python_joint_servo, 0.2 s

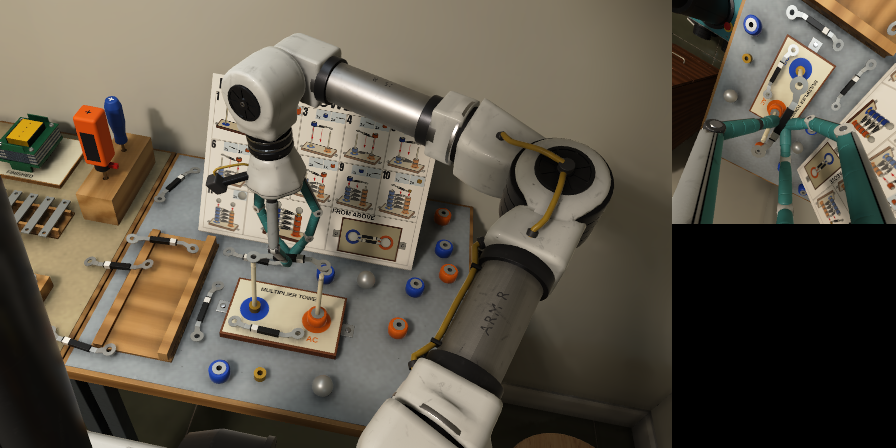R joints 114 27 -99 96 -75 97 -113, 487 -54 167, -5 -15 -99, 100 0 -5, 4, tips 0 -12 199, 4 5 198, -4 5 198. Torso joints 268. Base. Camera -75 -163 870, 67 5 -74, 17 -98 9
arm.servo_j([1.998, 0.470, -1.724, 1.677, -1.311, 1.699, -1.969])
arm.gripper.move(0.004)
arm.move_thumb(0.000, -0.012, 0.199)
arm.move_index(0.004, 0.005, 0.198)
arm.move_middle(-0.004, 0.005, 0.198)
torso.move(0.268)
base.move(0.000, 0.000, 0.000)

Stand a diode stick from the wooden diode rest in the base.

arm.servo_j([1.981, 0.464, -1.727, 1.646, -1.293, 1.708, -1.987])
arm.gripper.move(0.010)
arm.move_thumb(0.000, 0.006, 0.193)
arm.move_index(-0.012, -0.008, 0.190)
arm.move_middle(0.012, -0.008, 0.190)
